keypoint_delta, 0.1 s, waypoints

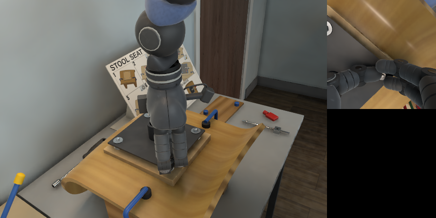R -10 396 426, 1 100 0, 7 0 -100, 0, tips 0 -11 159, 15 0 156, -15 14 160. Base. Camera 625, -4 54 84, 100 7 0

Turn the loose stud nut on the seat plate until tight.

R500500494515500499485501499t500522484i500490493m500479489 B500500500
